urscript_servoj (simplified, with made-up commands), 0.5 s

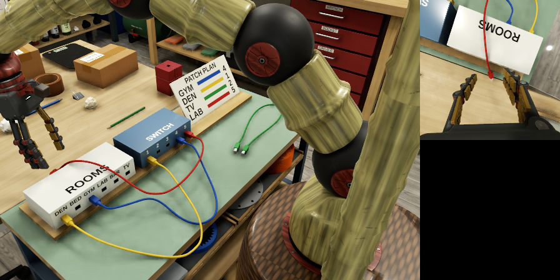R joints -15 42 21 56 0 75 -7, 698 178 98, -23 -6 -97, -36 93 3, 68. Torso joints 128. Base. Camera -49 496 670, 48 -64 -60, -79 -61 0
servoj([-0.2549, 0.7313, 0.3585, 0.9756, 0.0070, 1.3123, -0.1243])
rq_move(123)
set_torso([0.128])
set_base([0.000, 0.000, 0.0000])

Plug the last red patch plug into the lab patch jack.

servoj([-0.0514, 0.9595, 0.2639, 0.8126, 0.4517, 1.6042, -0.0171])
rq_move(190)
set_base([0.000, 0.000, 0.0006])
